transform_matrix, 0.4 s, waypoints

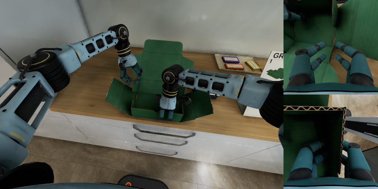R 413 -43 23, -33 -1 -94, -94 0 33, 0, tips 18 -8 127, 19 5 127, -19 6 128, -19 -6 127. L 556 131 96, -27 -31 -91, -11 95 -29, 25, tips 18 20 131, 19 -20 130, -19 -20 130, -19 20 131. Base. Head 10 53. Camera 128 14 563, 59 11 -80, 17 -98 0
right matrix: -0.002 -0.943 -0.333 0.413 -1.000 0.004 -0.006 -0.043 0.007 0.333 -0.943 0.023; gripper: 0.000; thumb: 0.018 -0.008 0.127; index: 0.019 0.005 0.127; middle: -0.019 0.006 0.128; ring: -0.019 -0.006 0.127
left matrix: -0.956 -0.107 -0.271 0.556 -0.018 0.950 -0.311 0.131 0.291 -0.293 -0.911 0.096; gripper: 0.025; thumb: 0.018 0.020 0.131; index: 0.019 -0.020 0.130; middle: -0.019 -0.020 0.130; ring: -0.019 0.020 0.131
base: 0.000 0.000 0.000
head: 0.176 0.920

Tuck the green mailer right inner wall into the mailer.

right matrix: -0.002 -0.941 -0.338 0.413 -1.000 0.003 -0.004 -0.043 0.004 0.338 -0.941 0.023; thumb: 0.019 0.010 0.118; index: 0.019 -0.027 0.099; middle: -0.019 -0.029 0.096; ring: -0.019 0.027 0.101
left matrix: -0.957 -0.119 -0.263 0.554 -0.030 0.948 -0.318 0.131 0.287 -0.296 -0.911 0.087; gripper: 0.015; thumb: 0.018 0.013 0.130; index: 0.019 -0.013 0.131; middle: -0.019 -0.014 0.131; ring: -0.019 0.012 0.131
